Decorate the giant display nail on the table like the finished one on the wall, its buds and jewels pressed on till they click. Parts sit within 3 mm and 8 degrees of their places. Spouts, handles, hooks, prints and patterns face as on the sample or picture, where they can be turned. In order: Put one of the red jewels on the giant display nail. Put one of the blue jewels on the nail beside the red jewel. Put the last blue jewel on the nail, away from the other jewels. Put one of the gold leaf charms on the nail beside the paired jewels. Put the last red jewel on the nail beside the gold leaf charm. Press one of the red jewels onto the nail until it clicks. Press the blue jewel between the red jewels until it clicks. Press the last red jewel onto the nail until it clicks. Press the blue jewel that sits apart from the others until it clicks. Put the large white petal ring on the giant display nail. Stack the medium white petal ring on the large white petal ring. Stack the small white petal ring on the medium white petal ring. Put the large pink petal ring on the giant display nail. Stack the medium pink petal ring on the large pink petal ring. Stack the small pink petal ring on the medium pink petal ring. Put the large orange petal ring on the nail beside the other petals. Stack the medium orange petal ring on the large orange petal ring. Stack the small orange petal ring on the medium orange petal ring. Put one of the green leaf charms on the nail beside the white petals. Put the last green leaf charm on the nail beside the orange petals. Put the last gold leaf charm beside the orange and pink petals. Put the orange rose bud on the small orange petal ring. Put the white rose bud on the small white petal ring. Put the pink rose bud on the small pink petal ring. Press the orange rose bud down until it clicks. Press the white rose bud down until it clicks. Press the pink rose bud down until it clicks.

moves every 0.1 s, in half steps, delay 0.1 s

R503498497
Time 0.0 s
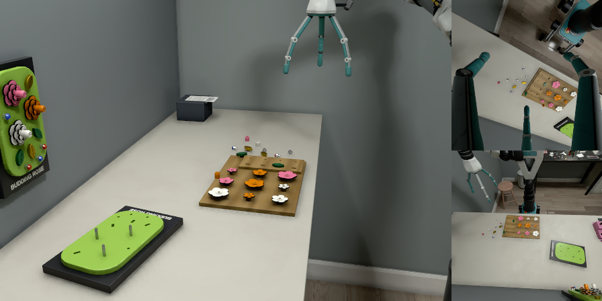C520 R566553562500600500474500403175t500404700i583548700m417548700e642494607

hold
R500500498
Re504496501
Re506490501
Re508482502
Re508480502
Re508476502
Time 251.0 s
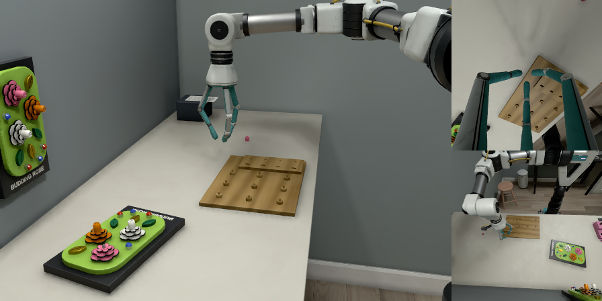C520 R499596546500600499597500478024t500481699i516510700m484509700e589516537

R553504632502504500500
R554506630
R554508630
R552510628502502498500
R549514617
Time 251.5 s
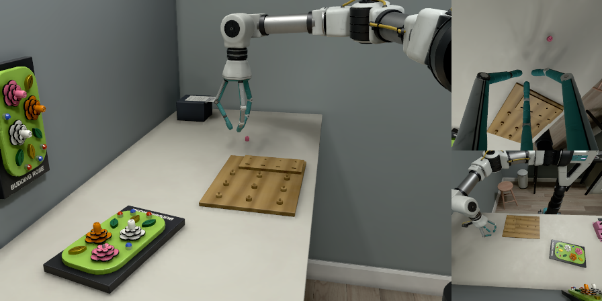C520 R510598573500600499597500476024t500481699i516510700m484509700e593518537

R544520601502502498500
R532522572502502500500
R521524545
R510516521
hold
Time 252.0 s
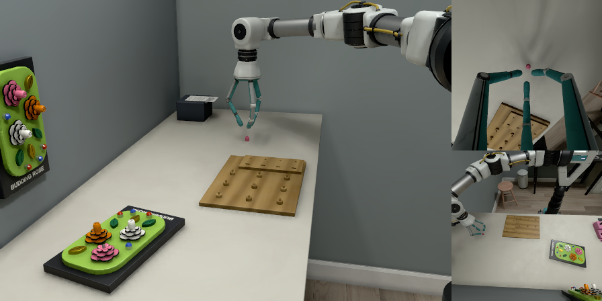C520 R518603593500600499597500474024t500481699i516510700m484509700e588521537

hold
hold
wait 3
R501496494
hold
hold
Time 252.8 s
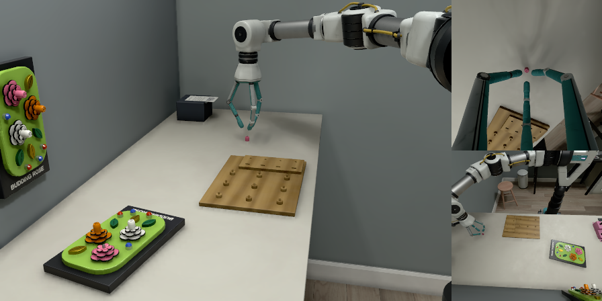C520 R519604594500600500597500474024t500481699i516510700m484509700e588521537

hold
R503510497
R502524498
R502538500
R500542500
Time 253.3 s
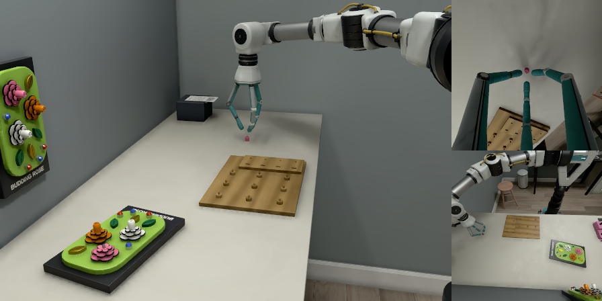C520 R519606594500600500597500474024t500481699i516510700m484509700e588522537

R500538498
R503530497
R503518495
hold
R501500496
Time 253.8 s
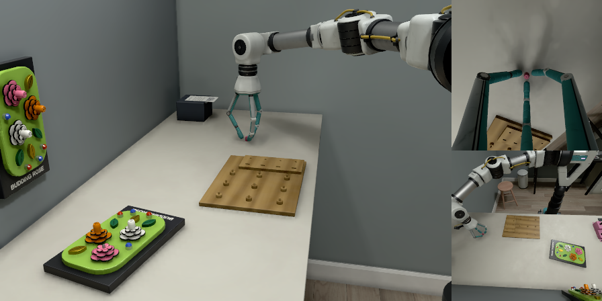C520 R519614595500600500597500474024t500481699i516510700m484509700e587525536

Rt500502500i498498500m503499500e484500497
Rt500504500i496497500m505497500
Rt500504500i496497500
Rt500504500i495498500m504497500
Rt500504500i496498500m503498500
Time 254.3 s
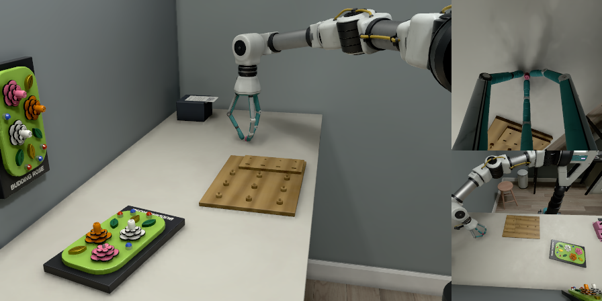C520 R518614595500600500597500474014t500486699i512507700m489506700e586524536

Rt500502500i497498499m503498499
Rt500505498i492496497m508496497
Ri491495496m509495496
Rt500507498i491495497m510495497
hold
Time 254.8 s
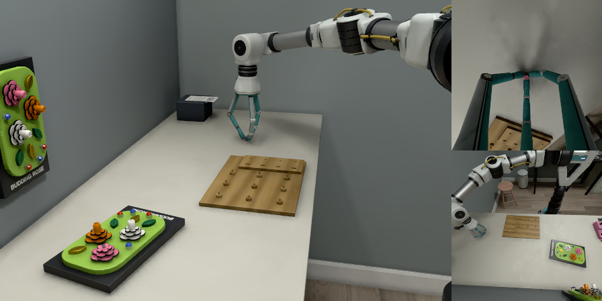C520 R518614595500600500597500474010t500488699i510506699m490505699e586524536

hold
R502478492
R498460481500496500500m509495496
R484444452500488500500
R471442418500478500500
